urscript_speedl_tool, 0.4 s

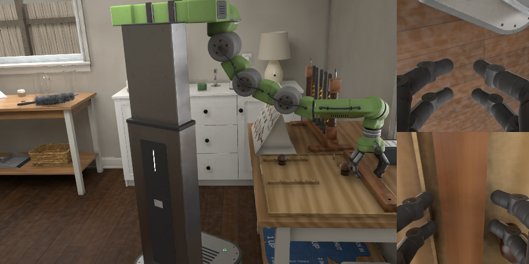R 613 604 1232, 0 100 0, -99 0 10, 60, tips 19 -38 147, 18 38 147, -18 38 147, -18 -38 147. L -306 942 1707, -19 93 -30, -22 -34 -91, 20, tips 18 18 146, 18 -18 146, -18 -18 146, -18 18 146. Base. Camera 1402, -2 31 95, 100 5 0

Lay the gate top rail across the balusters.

speedl(in_tool([0.002, 0.001, 0.005, 0.00, 0.00, 0.00]), a=5) # right
rq_move(149) # right
set_thumb([0.000, 0.013, 0.000]) # right
set_index([0.000, -0.016, 0.000]) # right
set_middle([0.000, -0.014, 0.000]) # right
set_ring([0.000, 0.016, 0.000]) # right
speedl(in_tool([0.000, 0.000, 0.000, 0.00, 0.00, 0.00]), a=5) # left
rq_move(214) # left
set_thumb([0.000, 0.000, 0.000]) # left
set_index([0.000, 0.000, 0.000]) # left
set_middle([0.000, 0.000, 0.000]) # left
set_ring([0.000, 0.000, 0.000]) # left
set_base([0.000, 0.000, 0.000])
